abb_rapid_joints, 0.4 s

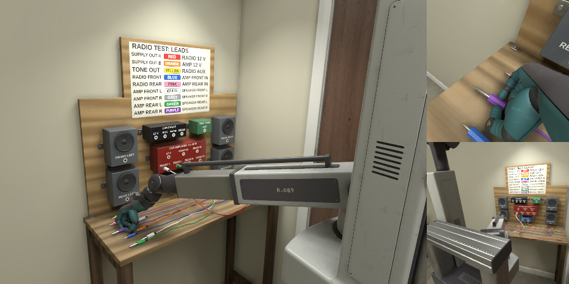R joints -29 77 195 25 -44 -1, 676 444 845, -23 34 -91, 90 42 -7, 0, tips 18 34 104, 19 60 103, 6 36 87, -8 31 78, -18 32 70. Torso joints 679. Base. Camera -273 644 1419, 83 -50 -24, -51 -86 2
MoveAbsJ [-28.6,77.2,195.0,25.1,-43.8,-0.7], vmax, fine, tool0;
g_MoveTo 0.0;
Set_thumb [17.9,33.8,103.8];
Set_index [18.8,60.1,102.9];
Set_middle [6.3,35.9,86.6];
Set_ring [-8.4,31.4,78.2];
Set_little [-18.3,31.9,70.4];
Set_torso [678.9];
Set_base [0.0,0.0,0.0];

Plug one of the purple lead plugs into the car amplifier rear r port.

MoveAbsJ [-28.5,77.4,194.4,25.1,-44.2,-0.7], vmax, fine, tool0;
g_MoveTo 0.5;
Set_thumb [22.3,62.7,84.0];
Set_index [25.2,35.0,83.5];
Set_middle [6.3,32.9,80.1];
Set_ring [-8.3,29.8,71.6];
Set_little [-15.8,31.6,63.7];
